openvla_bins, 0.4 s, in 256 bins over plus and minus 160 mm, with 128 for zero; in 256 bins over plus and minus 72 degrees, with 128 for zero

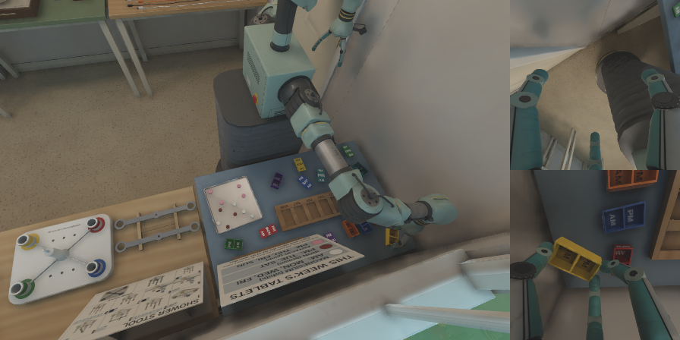R 548 232 920, -5 48 88, 27 -84 47, 54, tips 0 -74 148, 13 8 147, -14 7 147. L 352 -542 1069, -8 47 88, 30 85 -42, 142, tips 0 82 147, 71 -41 147, -71 -41 147. Base. Camera 959, 7 -47 -88

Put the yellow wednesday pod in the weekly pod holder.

100 114 133 131 93 59 70 128 128 128 128 128 128 128 128 128 128 128 128 128 128 128 255 128 128 128 128 128 128 128 128 128 128 128 128
